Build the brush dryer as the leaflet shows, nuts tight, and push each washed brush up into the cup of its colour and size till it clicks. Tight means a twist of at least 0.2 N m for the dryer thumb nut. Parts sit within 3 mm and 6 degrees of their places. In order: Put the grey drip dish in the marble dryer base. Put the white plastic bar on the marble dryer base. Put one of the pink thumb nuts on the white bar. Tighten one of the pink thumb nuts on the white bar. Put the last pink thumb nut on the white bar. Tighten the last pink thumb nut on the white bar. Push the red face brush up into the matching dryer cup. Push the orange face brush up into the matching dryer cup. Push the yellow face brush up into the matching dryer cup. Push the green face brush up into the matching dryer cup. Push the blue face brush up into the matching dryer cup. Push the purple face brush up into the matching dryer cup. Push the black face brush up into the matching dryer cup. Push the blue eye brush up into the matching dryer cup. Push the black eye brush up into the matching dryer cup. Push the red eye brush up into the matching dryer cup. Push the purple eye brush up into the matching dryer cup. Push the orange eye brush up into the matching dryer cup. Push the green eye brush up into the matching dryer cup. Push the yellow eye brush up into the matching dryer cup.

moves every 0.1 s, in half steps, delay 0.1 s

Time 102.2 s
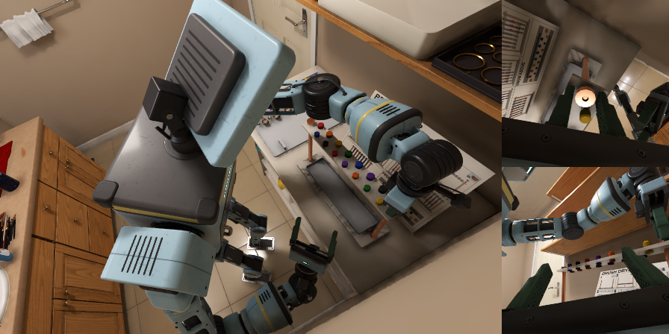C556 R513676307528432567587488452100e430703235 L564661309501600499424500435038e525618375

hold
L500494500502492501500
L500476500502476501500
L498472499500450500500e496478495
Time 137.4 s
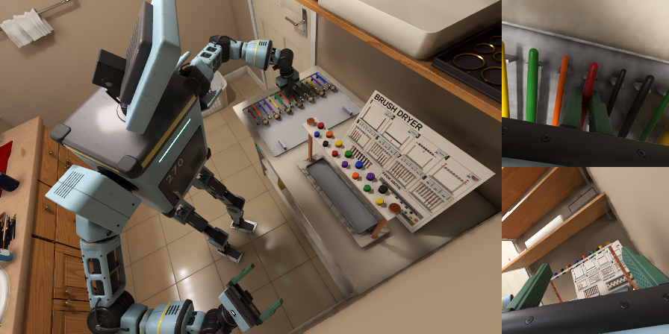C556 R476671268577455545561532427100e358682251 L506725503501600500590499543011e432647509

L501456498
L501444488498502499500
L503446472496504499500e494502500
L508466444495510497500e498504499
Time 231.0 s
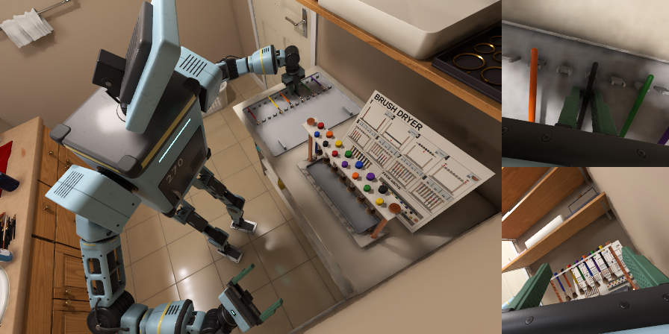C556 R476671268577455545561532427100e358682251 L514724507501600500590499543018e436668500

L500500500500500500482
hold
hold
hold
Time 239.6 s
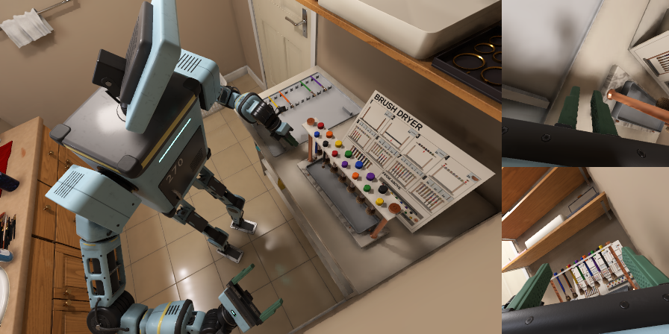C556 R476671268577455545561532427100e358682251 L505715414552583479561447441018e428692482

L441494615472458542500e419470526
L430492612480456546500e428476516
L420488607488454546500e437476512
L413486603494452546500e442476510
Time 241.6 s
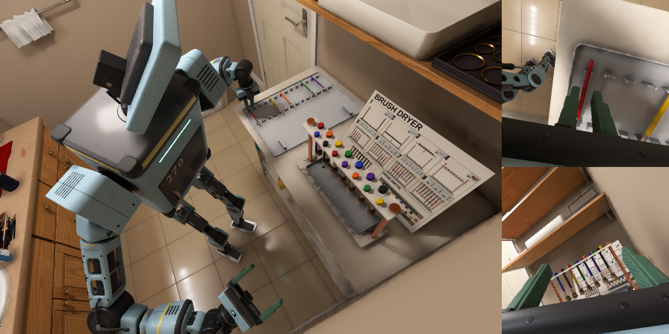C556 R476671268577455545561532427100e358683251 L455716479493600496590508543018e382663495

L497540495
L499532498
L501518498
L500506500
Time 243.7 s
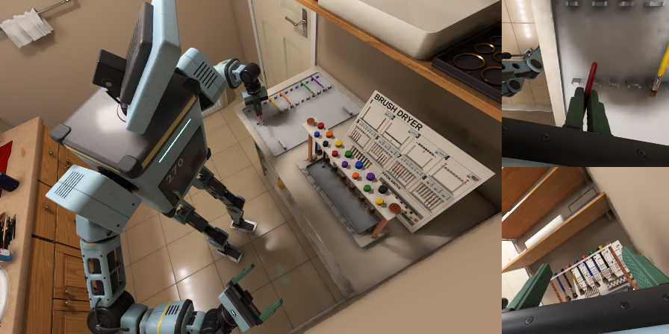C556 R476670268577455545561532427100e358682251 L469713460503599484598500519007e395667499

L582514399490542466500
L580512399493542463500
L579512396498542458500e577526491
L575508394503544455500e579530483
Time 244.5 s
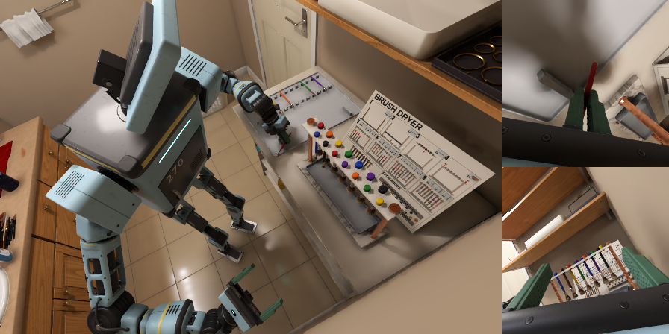C556 R476671268577455545561532427100e358683251 L500717414544585473572448455007e430680494

L531468380536540439500e553572406
L532456384543534437500e555564399
L537444390548524434500e557556385
L540436395553516433500e556544378
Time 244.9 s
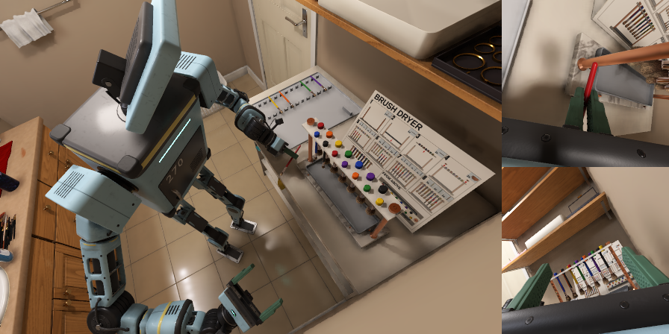C556 R476670268577455545561532427100e358682251 L507709389573565479529443423007e442695473

L540430401556506434500
L541422405558500437500
L541422416559492441500
L538424425557486447500
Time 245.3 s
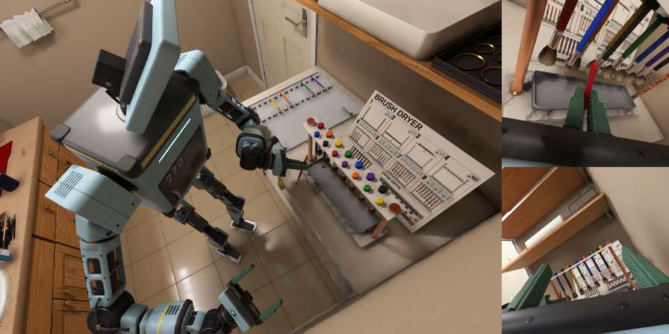C556 R476671268577455545561532427100e358682251 L515694368596528496505472404007e454702446

L528440441546486460500
L518458461532488473500
L509478482516494486500
hold
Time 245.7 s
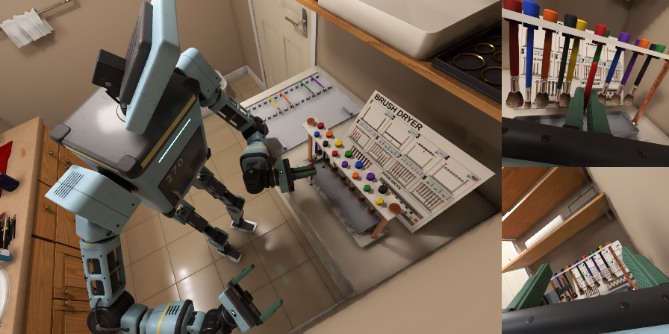C556 R476671268577455545561532427100e358682251 L520682356599500511511500401007e463699426

hold
hold
L520502503
L542502507
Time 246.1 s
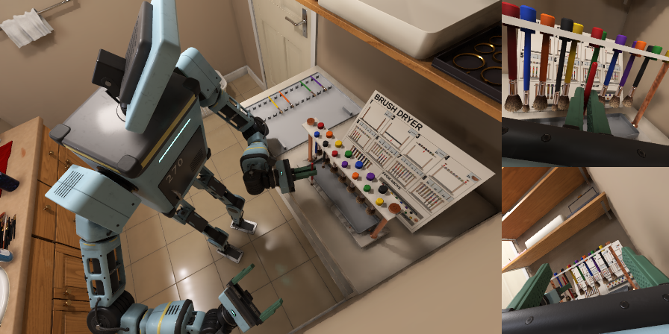C556 R476671268577455545561532427100e358682251 L521682356599499510511501401007e464699425

L558502509
L564502508
L558500507
L544500505
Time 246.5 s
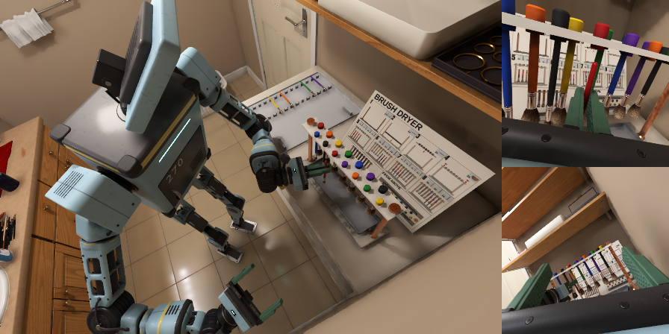C556 R476671268577455545561532427100e358682251 L533682358599499511511501401007e467697427

L524500504
hold
L500500500
hold
L500498500
L500486500
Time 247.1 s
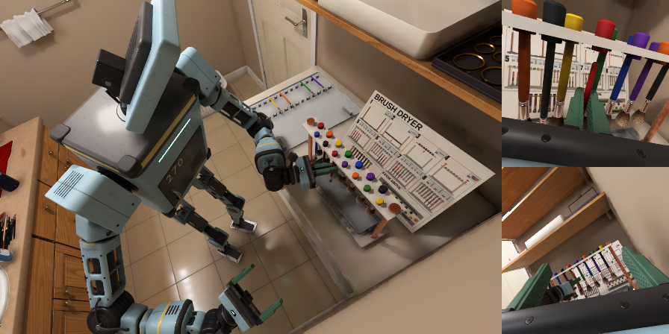C556 R476671268577455545561532427100e358682251 L538682358599499511511501401007e469695427

L499472498
L499464498
L500464500
L500470500
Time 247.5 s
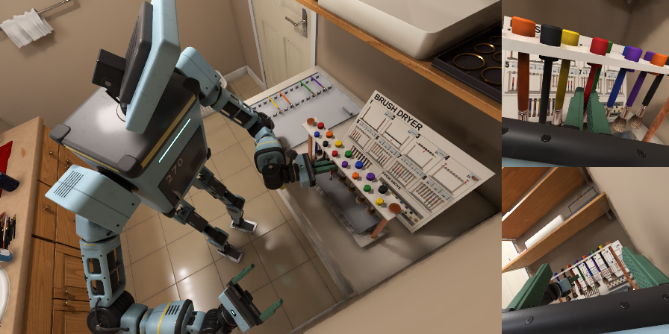C556 R476671268577455545561532427100e358682251 L538677358599499511511501401007e470694426

L500480500
L500490500
hold
hold
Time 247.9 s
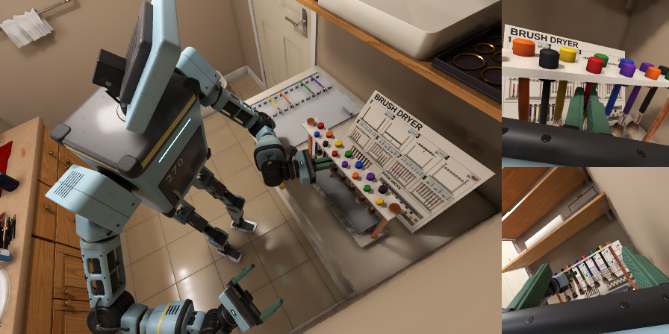C556 R476671268577455545561532427100e358682251 L538673358599500511511501401007e472693426

L500498500
L500500500
L498502499
L496502499
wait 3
L496502499502500501514
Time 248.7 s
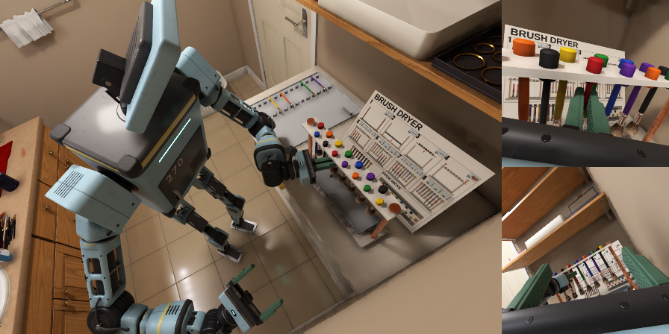C556 R476671268577455545561532427100e358682251 L538673358599499511511501401007e471693426

L496502499502500501511e506496500
hold
L500502500
L488502499
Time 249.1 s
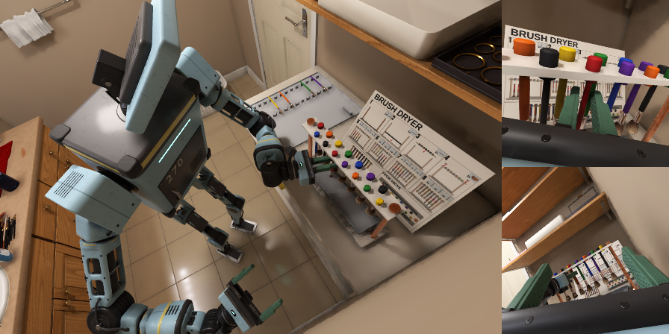C556 R476671268577455545561532427100e358682251 L537674358599500511511501401018e472693426

L466502495
L443506496498500501500
L424514497495502505500
L429528510488504513500
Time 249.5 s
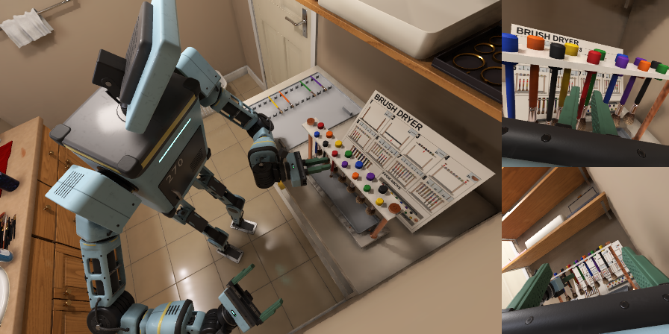C556 R476671268577455545561532427100e358682251 L528675357599501510510500401018e470695425

L451542529479506526500
L470560552471508540500
L473580573461508554500
L469588587457506563500
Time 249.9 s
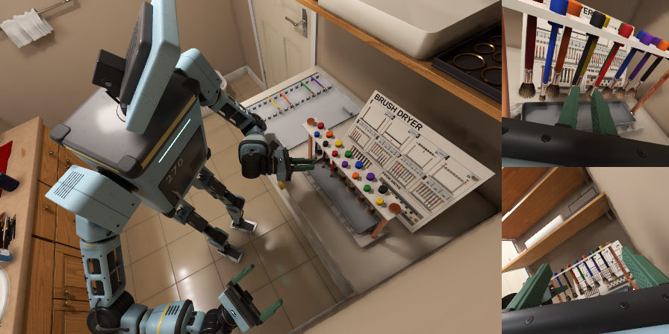C556 R476671268577455545561532427100e358682251 L518685365597525503507485401018e461701433

L468586593456500565500
L470578600461494564500
L475570605465488561500
L481558611470482558500
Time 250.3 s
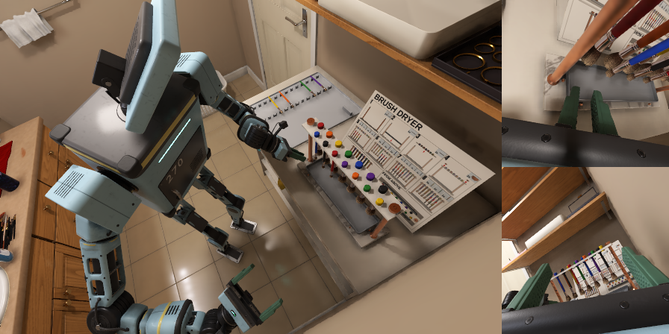C556 R476671268577455545561532427100e358682251 L512703387574566489521462410018e449702454

L489548615474478553500
L500534620478474546500
L509520622479468540500e471478548
L520508623481466532500e477484533
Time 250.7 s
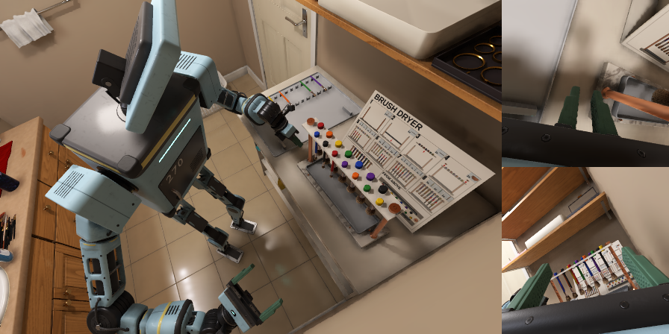C556 R476671268577455545561532427100e358682251 L511712412547587485551460424018e440697472

L525500620483464527500e485486525
L529494619486462523500e497486520
L531492620488462522500e508484517
L531492620491460520500e514476524
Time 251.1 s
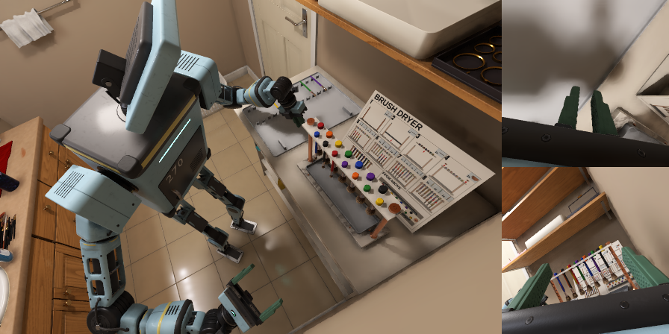C556 R476671268577455545561532427100e358682251 L517712438533593485577464447018e436694478

L531492620493460521500e520460540
L530492622495460519500e525458540
L530492622495458517500e526448544
L533492620498458516500e529446539
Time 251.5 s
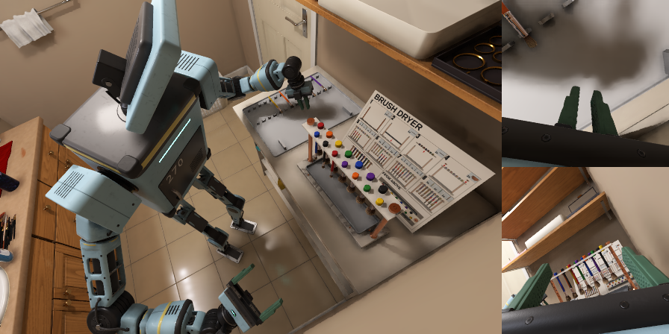C556 R476671268577455545561532427100e358682251 L525711464523597487593475475018e441686485

L532490622500458515500
L532490622502458515500
L532492622505456514500
L532492622506456510500
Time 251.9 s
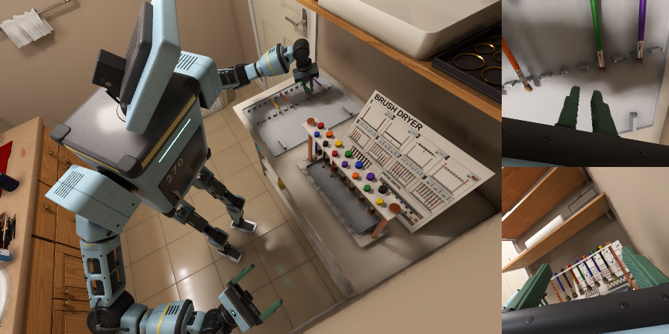C556 R476671268577455545561532427100e358682251 L532708491514599493599486506018e448676491

L533492620506458508500
L533496612509462506500
L529502596509466504500
L522516568508476502500
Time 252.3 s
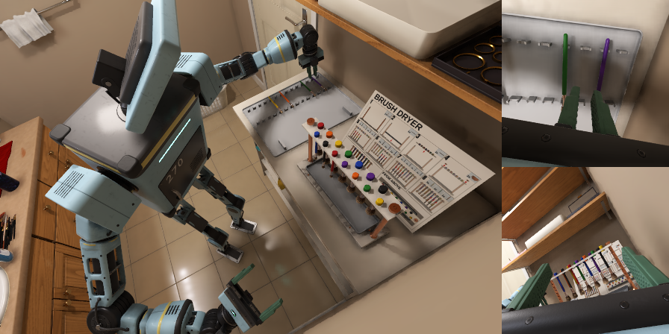C556 R476671268577455545561532427100e358682251 L539707516510600500593491535018e459664493

L513530537504488501500
L509532515504496501500
hold
L502504501
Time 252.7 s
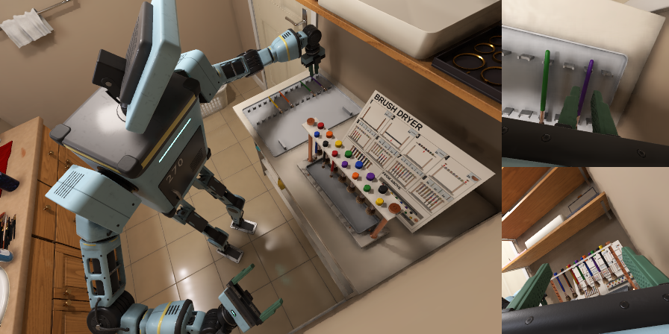C556 R476671268577455545561532427100e358682251 L542712523508600503590491543018e466660490

hold
hold
L503516495
L506530493499500498500
L508540494
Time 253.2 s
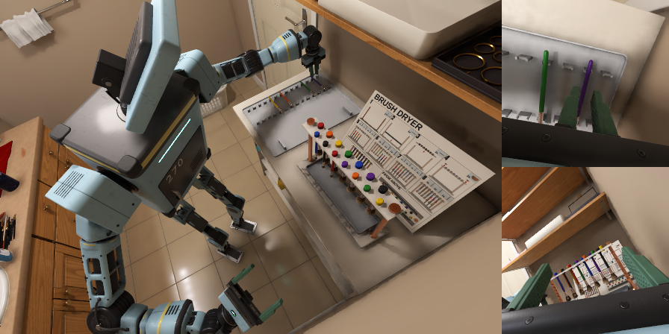C556 R476671268577455545561532427100e358682251 L542713523508600504590491543018e467660490

L507542496
L505540497
L504532499
L502518501
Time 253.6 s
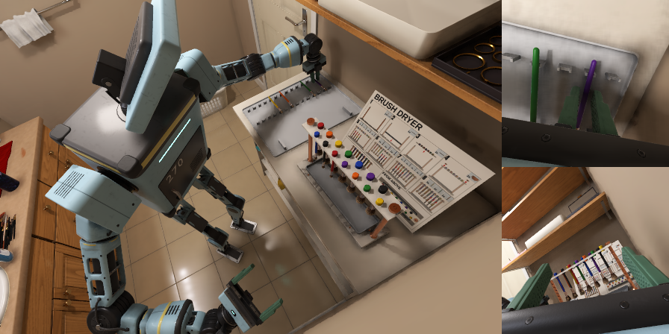C556 R476671268577455545561532427100e358682251 L543722522509600503590490543018e469663487

hold
hold
L500500500500500500482
hold
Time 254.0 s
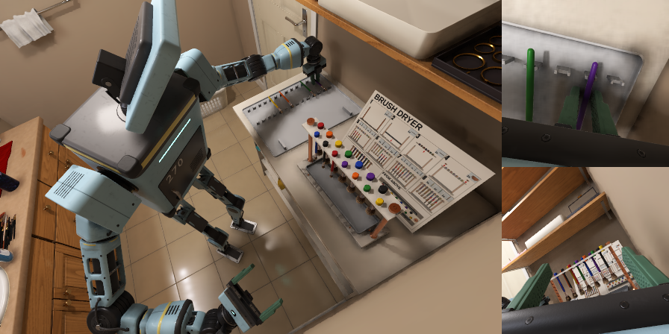C556 R476671268577455545561532427100e358682251 L544724522509600503590490543018e469663486

hold
hold
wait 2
L500478500
L500454500
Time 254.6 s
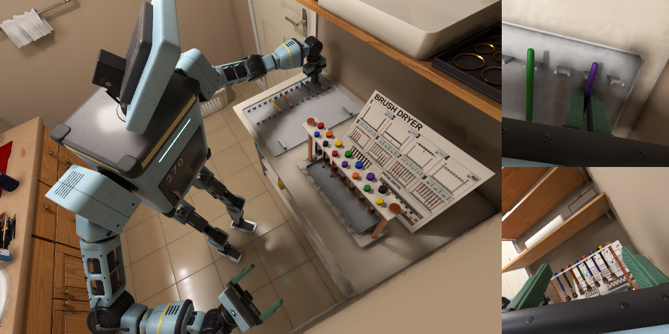C556 R476671268577455545561532427100e358682251 L544724522509600503590490543007e469663486

L497432495500502500500
L492430481500506500500
L486454457498512499500
L479484430496518499500
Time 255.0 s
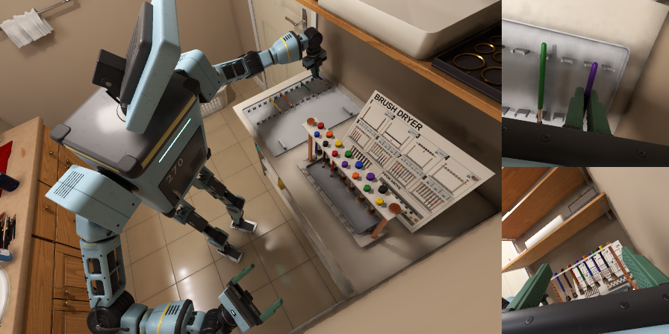C556 R476671268577455545561532427100e358682251 L543712520510599504590490541007e466661490

L469504405496526499500e450550503
L465508390496530499500
L463510381497532497500
L461510378495534495500
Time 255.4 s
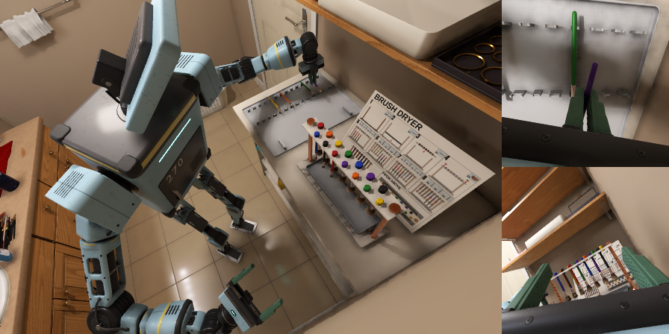C556 R476671268577455545561532427100e358682251 L537710501511599500596489525007e455670492

L461510378496534493500
L464510377496534493500
L464510377498534491500e472538480
L464510377499534489500
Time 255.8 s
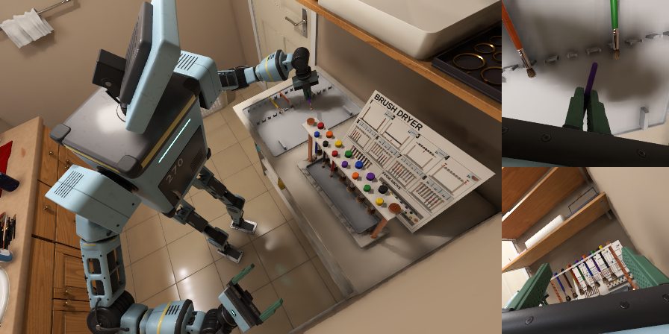C556 R476671268577455545561532427100e358682251 L528712475516599495599484500007e446678490

L462510376499534487500
L464508377502534486500
L464508377502534486500e491524479
L465506379502534484500e496526476
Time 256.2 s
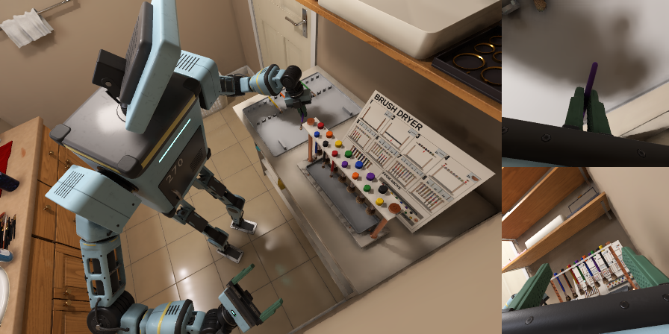C556 R476671268577455545561532427100e358682251 L520714449523597491594475476007e441685487

L463504379505534481500e500524475
L463504381506532479500e507522473
L465500379507532475500e511524466
L470498378509532471500e517528457
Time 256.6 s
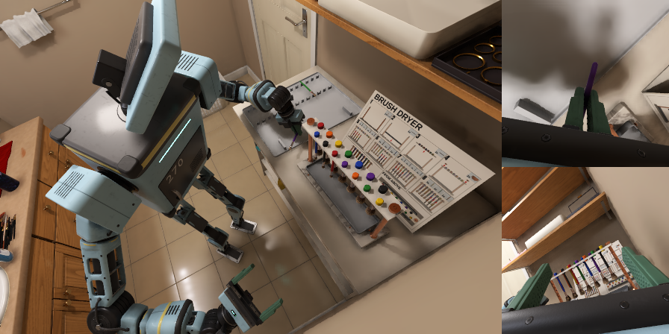C556 R476671268577455545561532427100e358682251 L511715423534593488581465452007e441690481

L480488379513532464500e527530445
L492480378517532457500e534532432
L509468378521530450500e542530418
L521456379527526445500e549524407
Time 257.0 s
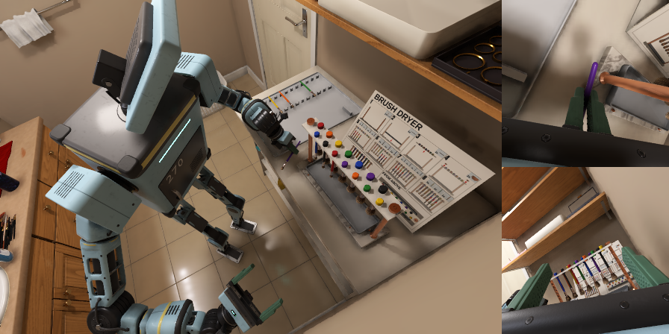C556 R476671268577455545561532427100e358682251 L506713397554583487555453432007e447696469

L534448387534522441500e555516399
L540442393541518438500
L546438396547512438500
L550430402553506437500
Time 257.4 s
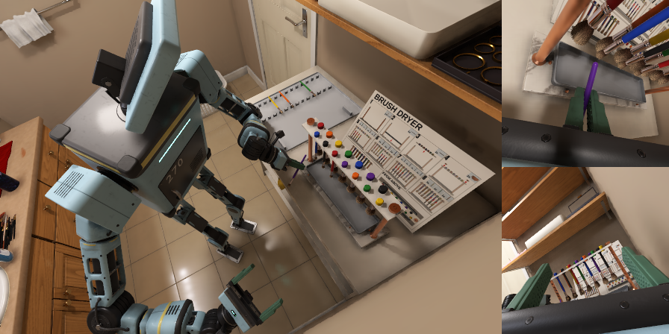C556 R476671268577455545561532427100e358682251 L512702372583555492521456413007e458700447

L551428408557498440500
L548430418555494446500
L539446438544492460500
L527464460530494473500
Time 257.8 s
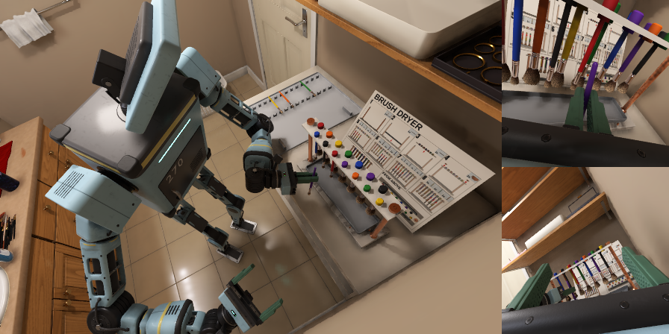C556 R476671268577455545561532427100e358682251 L523687351599513507508488401007e470694423

L513482481516496488500
hold
hold
hold
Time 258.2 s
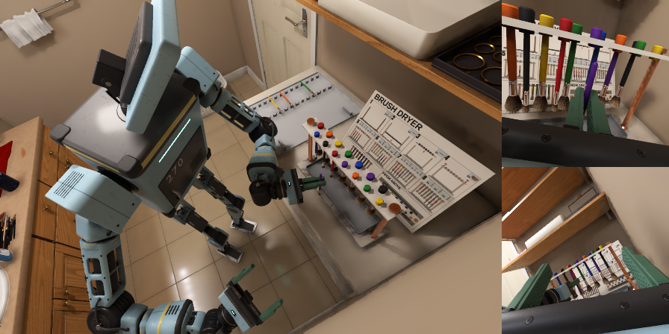C556 R476671268577455545561532427100e358682251 L526682345599499511511501401007e473691416

hold
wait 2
L500502500
hold
hold
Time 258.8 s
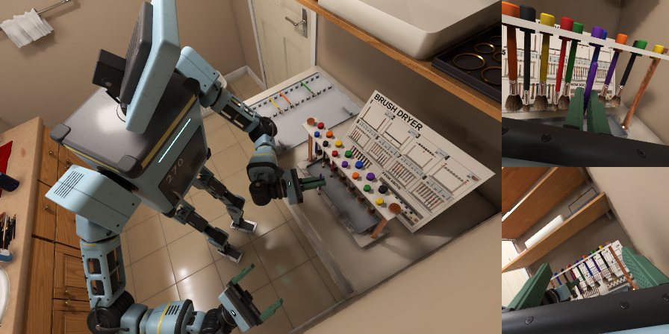C556 R476671268577455545561532427100e358682251 L526682346599500511511501401007e473691416

hold
L520500503
L542500507
L560500509
L564500508
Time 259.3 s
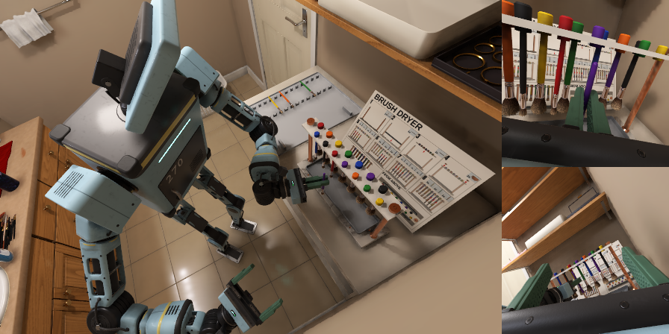C556 R476671268577455545561532427100e358682251 L530682346599500511511501401007e474690416

L558500507
L546502506
L526500503
hold
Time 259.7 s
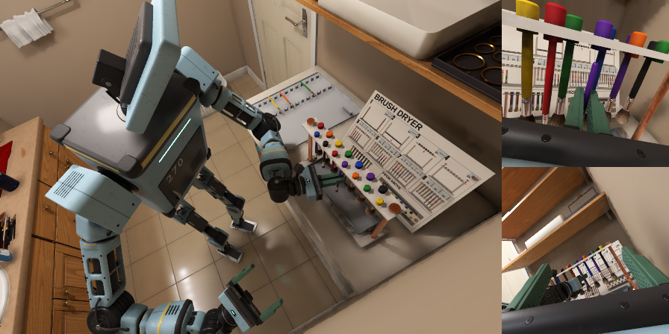C556 R476671268577455545561532427100e358682251 L543682347599500511511501401007e478687417

hold
hold
hold
L499486502
L498472501
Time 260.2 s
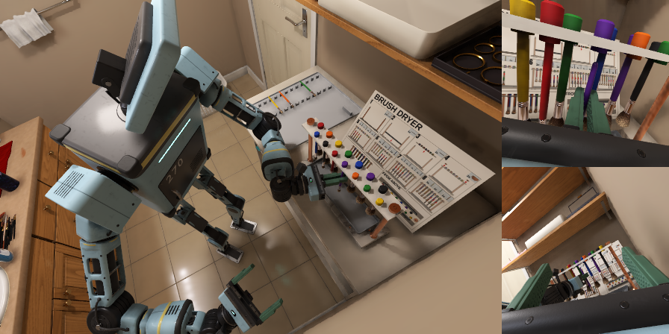C556 R476671268577455545561532427100e358682251 L544682347599500511511501401007e478687417

L500464500
L500464500
L500470500
L500480500
